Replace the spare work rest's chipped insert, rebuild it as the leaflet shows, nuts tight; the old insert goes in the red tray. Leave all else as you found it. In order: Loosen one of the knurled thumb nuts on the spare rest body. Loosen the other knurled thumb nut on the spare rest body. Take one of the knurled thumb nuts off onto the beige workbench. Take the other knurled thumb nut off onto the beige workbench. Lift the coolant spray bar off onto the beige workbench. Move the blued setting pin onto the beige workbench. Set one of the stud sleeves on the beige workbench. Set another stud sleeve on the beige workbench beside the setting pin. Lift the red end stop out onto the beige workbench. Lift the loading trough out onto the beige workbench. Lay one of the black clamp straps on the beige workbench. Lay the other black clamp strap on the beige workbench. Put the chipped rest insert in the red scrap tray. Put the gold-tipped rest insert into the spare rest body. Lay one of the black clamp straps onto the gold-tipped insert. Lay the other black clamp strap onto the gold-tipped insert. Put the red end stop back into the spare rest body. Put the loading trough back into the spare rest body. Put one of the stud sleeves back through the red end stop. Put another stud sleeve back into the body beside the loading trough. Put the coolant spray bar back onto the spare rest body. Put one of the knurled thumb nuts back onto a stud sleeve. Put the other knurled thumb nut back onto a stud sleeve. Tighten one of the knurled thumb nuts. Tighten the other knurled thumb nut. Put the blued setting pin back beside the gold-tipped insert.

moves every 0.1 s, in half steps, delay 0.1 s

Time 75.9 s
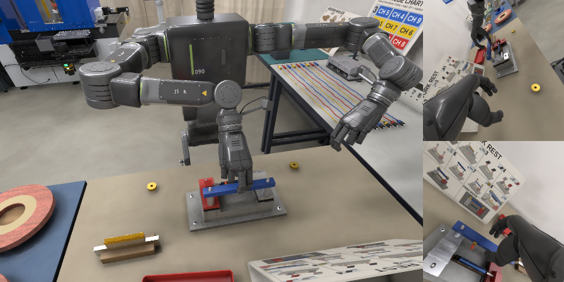C539 R515615351500600500517500401037t515521625i524573625m507572625r490540566l479539560e431558381 L595609382500600500587500549043t515482624i524424625m506424626r490460566l478461559e629555467

R498522502
hold
R498502502500500500500
R498498502
Rt500506500i500494500m500495500
Rt500512500i500489500m500489500
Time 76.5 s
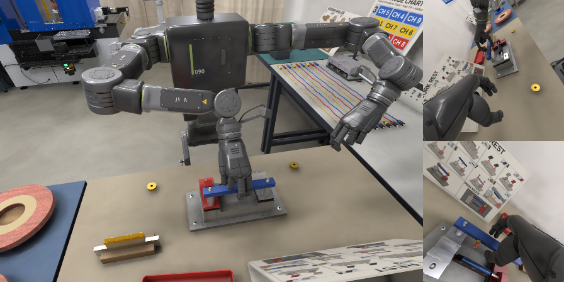C539 R515620351501600500517500401037t515521625i524573625m507572625r490540566l479539560e431561381 L595609382500600500587500549043t515482624i524424625m506424626r490460566l478461559e629555467

Rt500513500i500488500m500488500
Rt500503500i500498500m500499500
Rt501508497i499497498m500498498r500500498l500500499
Rt502517494i498493497m499494496r500500497l500500497
Rt502521492i498490496m499491496r500500497
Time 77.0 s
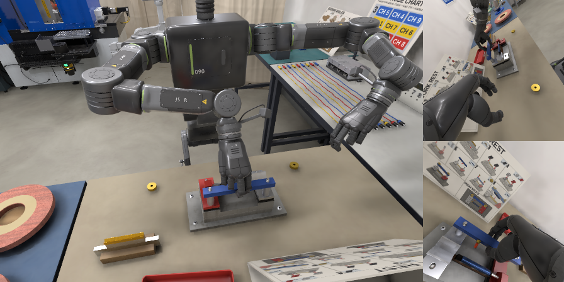C539 R515620351501600500517500401020t515530625i524564625m507565625r490540566l479539559e431561381 L595609382500600500587500549043t515482624i524424625m506424626r490460566l478461559e629555467

Rt502519493i499491497r500500497l501500497
Rt502519493i499490497m500491497r500500497
Rr500500497l501501498
Rr500500497l500500498
Rr500500497l500500498
